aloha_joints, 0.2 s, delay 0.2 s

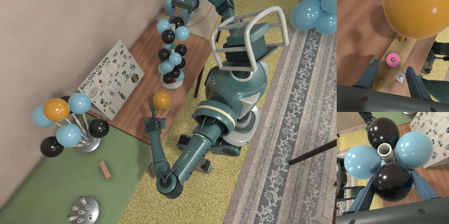R joints 97 50 -53 96 -56 100 -28, 414 -171 413, 0 61 -80, 100 -1 -1, 70. L joints 55 83 -80 131 -92 41 -30, 339 210 60, 21 -56 -80, -94 -34 0, 54. Torso joints 318. Base. Camera 54 639 1144, 21 -41 -89, -89 -46 0
[0.952, 1.455, -1.388, 2.289, -1.602, 0.707, -0.526, 0.49, 1.685, 0.881, -0.926, 1.671, -0.986, 1.741, -0.496, 0.64, 0.318, 0.000, 0.000, 0.000]

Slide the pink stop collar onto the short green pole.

[0.908, 1.327, -1.418, 2.237, -1.761, 0.678, -0.407, 0.27, 1.546, 0.958, -0.935, 1.797, -1.032, 1.637, -0.547, 0.62, 0.318, 0.000, 0.000, 0.000]
